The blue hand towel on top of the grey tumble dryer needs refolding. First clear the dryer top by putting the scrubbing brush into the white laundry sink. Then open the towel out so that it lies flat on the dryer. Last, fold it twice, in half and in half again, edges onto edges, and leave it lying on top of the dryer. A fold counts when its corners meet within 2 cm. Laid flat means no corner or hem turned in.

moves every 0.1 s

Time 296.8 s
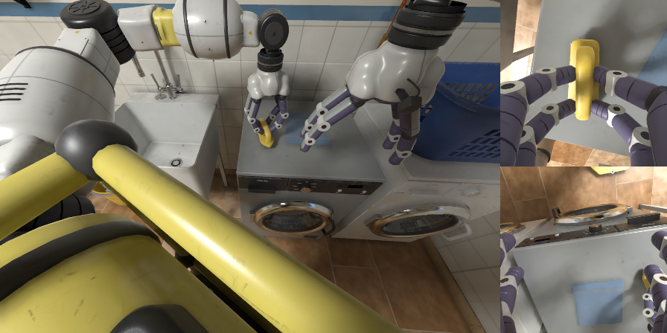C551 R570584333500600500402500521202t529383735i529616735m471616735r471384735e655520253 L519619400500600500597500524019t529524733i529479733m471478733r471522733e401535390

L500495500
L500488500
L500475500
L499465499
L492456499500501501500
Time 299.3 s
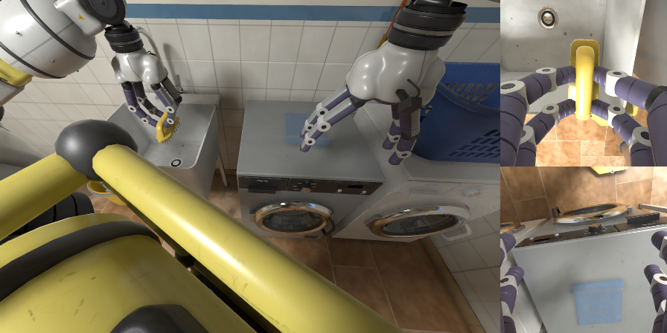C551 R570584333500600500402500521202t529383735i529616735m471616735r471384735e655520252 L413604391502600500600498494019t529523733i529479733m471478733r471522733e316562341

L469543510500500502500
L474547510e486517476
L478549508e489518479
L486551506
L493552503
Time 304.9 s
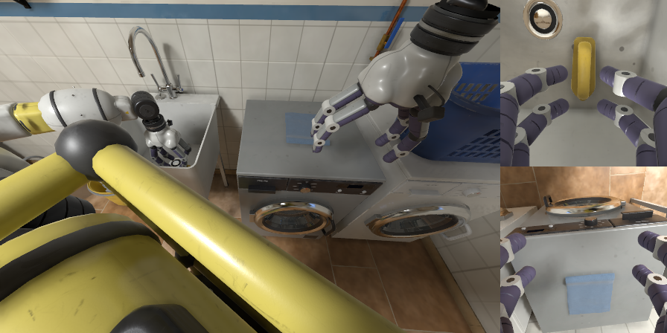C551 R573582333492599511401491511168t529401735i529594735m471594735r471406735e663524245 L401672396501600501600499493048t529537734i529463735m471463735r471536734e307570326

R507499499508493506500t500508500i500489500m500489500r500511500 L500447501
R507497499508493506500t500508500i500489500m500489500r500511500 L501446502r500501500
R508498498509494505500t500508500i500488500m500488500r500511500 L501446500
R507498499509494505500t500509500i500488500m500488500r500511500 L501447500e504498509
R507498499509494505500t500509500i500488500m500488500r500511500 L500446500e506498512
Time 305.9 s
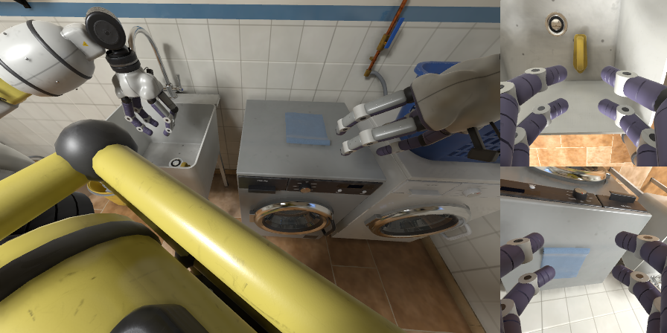C551 R580580333469586540405476478104t529429735i529559735m471559735r471440735e684544219 L405615396501600501600499490050t529538734i529462735m471462735r471538734e311567332

R509499498512493505500t500511500i500495500m500495500r500505500 L542469505499511502500
R508499499511494504500t500512500i500496500m500496500r500504500 L550481506499514501500
R507499499510495504500t500511500 L553490507499515501500
R506499499510496504500t500505499i500489498m500489498r500511498 L554495506499514501500
R506499499510496503500t500504500i500499500m500499500r500501500 L555496506500514500500e535476535
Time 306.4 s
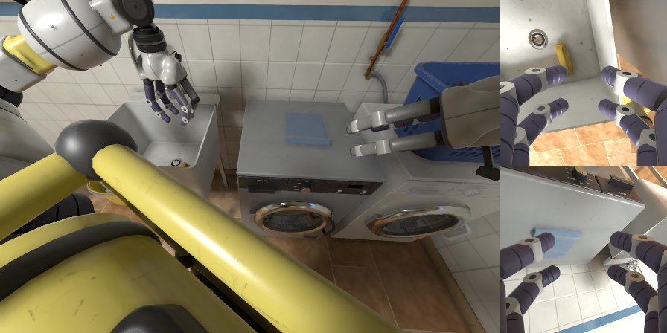C551 R583578333459574552410476462081t529445735i529552734m471552734r471448734e691556205 L431604399499600500594501466050t529538734i529462735m471462735r471538734e328554354

R506499499510496503500 L555496506500515499500
R506499499510496503500 L554496507500515498500
R506499499509496502500 L553498508500514498500
R505499499509496502500 L554498509501514498500
R505499500508497502500 L554499510501514498500
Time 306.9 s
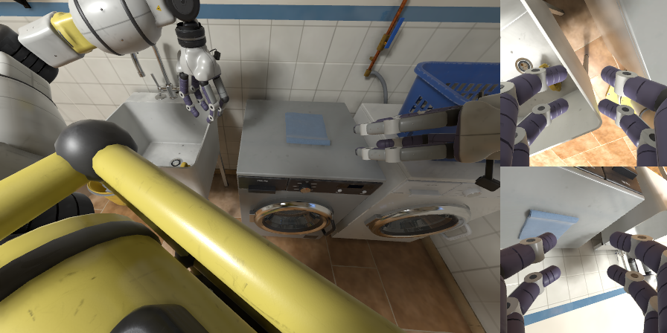C551 R586577333452563561415481452079t529447735i529552735m471552735r471448735e694565193 L460603403499600499581501442050t529538734i529462735m471462735r471538734e350543372

R505500499507498502500 L553500510501513498500e540486522
R504500500507498502500 L553502512502513498500e541486520
R503500499506498502500 L553502512502513498500e540490518
R503499499505499501500 L554503513502513497500e541494517
R503499500505499501500 L552504514502512497500e541495515
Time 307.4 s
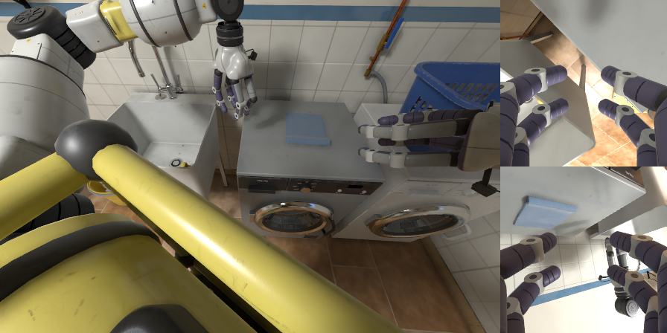C551 R588576333448554566417485446079t529447735i529552735m471552735r471448735e695570186 L489604409500600500564500423050t529538734i529462735m471462735r471538734e375537384

R502499500505499501500 L551504515503512497500
R503500500505499501500 L552505515503512498500
R503500500505499501500 L553505515503512498500
R503500499505499501500 L552505514503512498500
R502500499505498501500 L551504514503512498500e544497506
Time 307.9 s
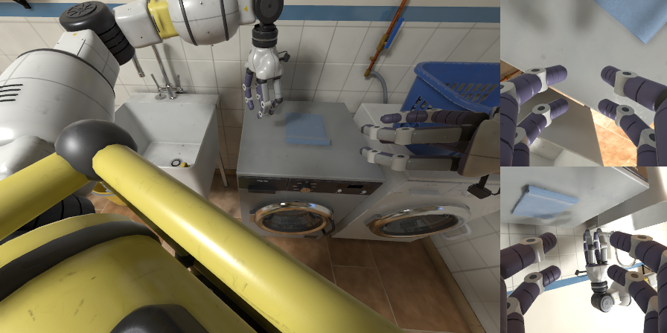C551 R589576333446548569418489443079t529447735i529552735m471552735r471448735e695574181 L517607416501600501545500411050t529538734i529462735m471462735r471538734e402536391

R502499499505499501500 L552504515503512498500e545497504
R503500500504499501500 L553505515503512498500e545499502
R502500499504499501500 L553505514503513497500
R502500500505499501500 L553504515504513498500
R503499500505499501500 L552504515504512498500
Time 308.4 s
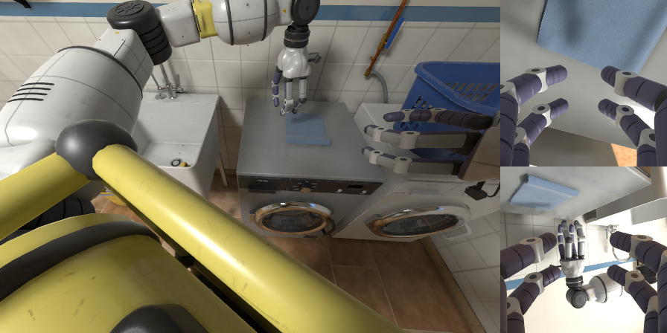C551 R590575333443541572420494440079t529447735i529552735m471552735r471448735e695578177 L546609424503600502522501402050t529538734i529462735m471462735r471538734e431536392

R503500499505499501500 L551504514504511498500
R503499500505499501500 L552504516504512498500
R503499500505499501500 L552504515504512498500
R503500500505500501500 L552505515504512498500
R502500499504500501500 L546504514505510498500
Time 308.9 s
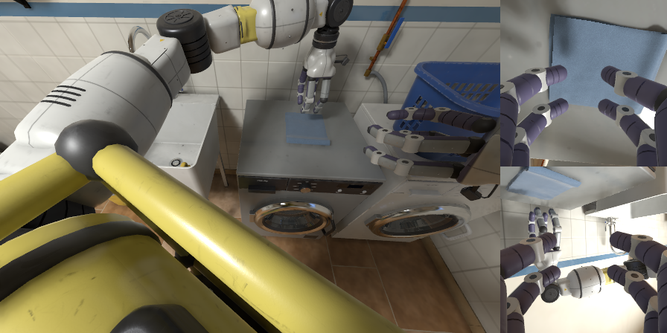C551 R591575333442534574421498439079t529447735i529552735m471552735r471448735e695582172 L574611431504600502499502400050t529538734i529462735m471462735r471538734e462539386

R501500499503499500500 L539503512505509498500
R501500500502499500500 L526502509505506498500
R501500500502500501500 L516501506504503499500
R500499500 L506499504503501499500
hold
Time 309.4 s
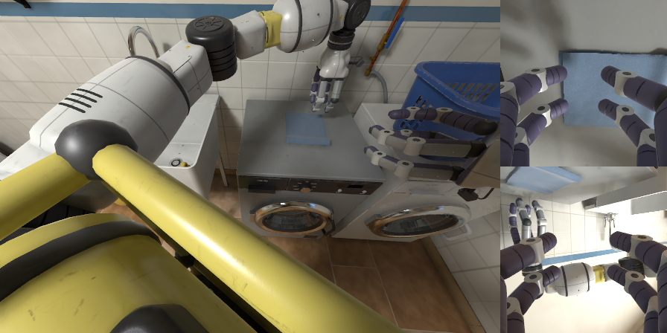C551 R592574333441530575422500438079t529447735i529552735m471552735r471448735e694583171 L587612435505600505489505401050t529538734i529462735m471462735r471538734e477541380

hold
hold
hold
hold
L501500501
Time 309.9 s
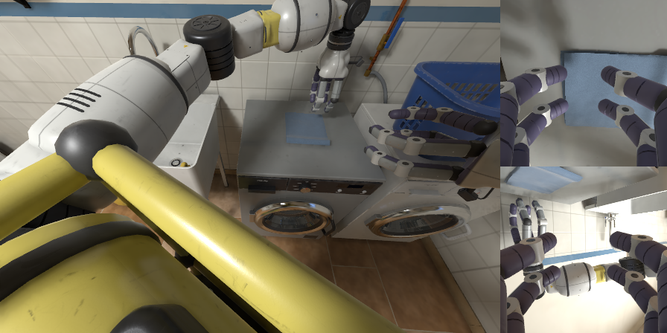C551 R592574333441531575422500438079t529447735i529552735m471552735r471448735e694583171 L587612435506600506489507401050t529538734i529462735m471462735r471538734e476541380

hold
hold
hold
L500505500
L500512500499500501500
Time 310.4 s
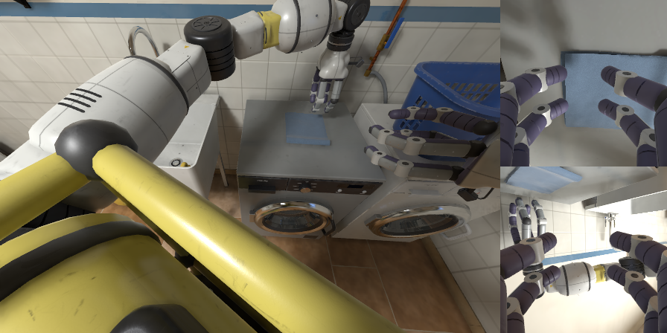C551 R592574333441531575422500438079t529447735i529552735m471552735r471448735e694583171 L588614435506600506489507401050t529538734i529462735m471462735r471538734e476541380

L500524499498500502500
L501532498498500503500
L500535498498500503500
L500530500498500502500
L500522500
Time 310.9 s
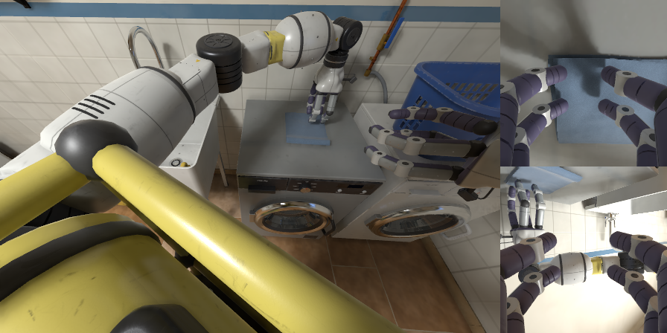C551 R592574333441531575422500438079t529447735i529552735m471552735r471448735e694583171 L588630434502600501489501401050t529538734i529462735m471462735r471538734e482549379

L500514500500500501500
L500507500
hold
hold
hold
Lt500499501
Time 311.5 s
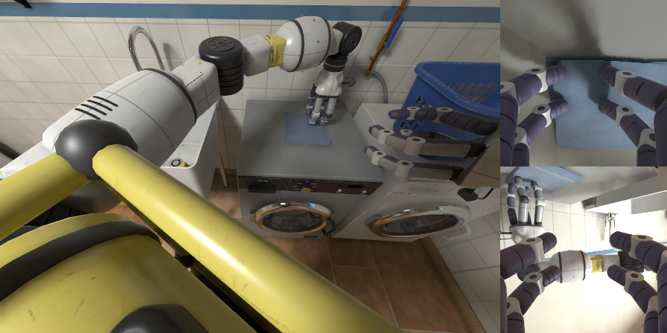C551 R592574333441531575422500438079t529447735i529552735m471552735r471448735e694583171 L588632434501600502488502401050t529538735i529462735m471462735r471538734e483551378

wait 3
L500504500
hold
Lt500500499i500500499
hold
hold
Lr500501501
Lt500496500i500503500m500505499r500496500
Lm500505500
Lt500496500i500504501r500495500
Lt500496500i500503501m500504500r500495500
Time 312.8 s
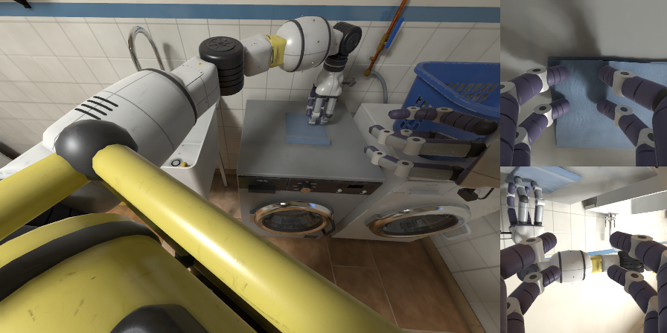C551 R592574333441531575422500438079t529447735i529552735m471552735r471448735e694583171 L588632434501600502488502401044t529535734i529465734m471465734r471535734e483551378

Lt500496500i500504500m500505500r500495500
Lt500496500i500505500m500505500r500495500
Lt500495500i500505500m500505500r500495500
Lt500495500i500505500m500505500r500495500
Lt500495500i500505500m500505500r500494500
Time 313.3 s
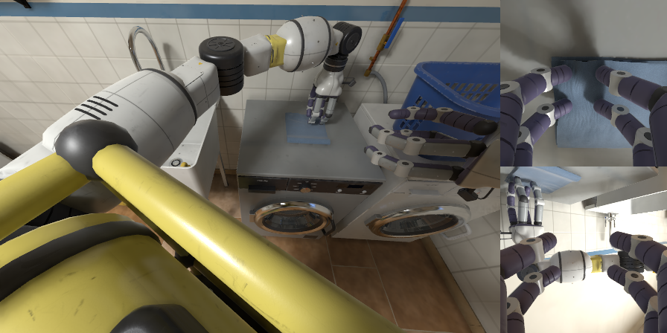C551 R592574333441531575422500438079t529447735i529552735m471552735r471448735e694583171 L588632434501600502488502401034t529529735i529470735m471469735r471529735e483551378

L499503500t500495500i500505500m500506500r500494500
Lt500495500i500505500m500505500r500494500
L499504501t500494500i500505500m500505500r500494500
Lt500494500i500506500m500506500r500494500
Lt500494500i500506500r500494500
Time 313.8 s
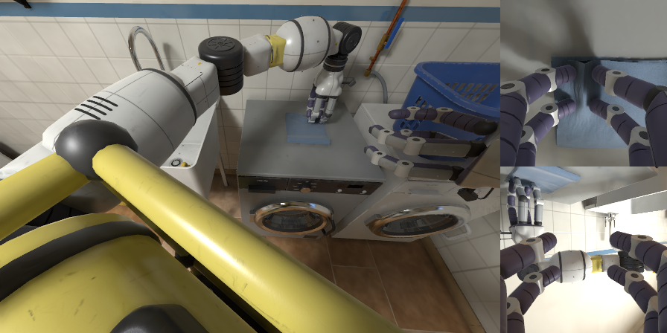C551 R592574333441531575422500438079t529447735i529552735m471552735r471448735e694583171 L588632434501600502488502401021t529523735i529477735m471476735r471522735e483551378

Lt500500499i500506500m500506500r500494500
L499503500i500506499m500506499r500494499
Li500506499m500506499r500493499
Li500506500m500506500r500494500
L500503500r500494500
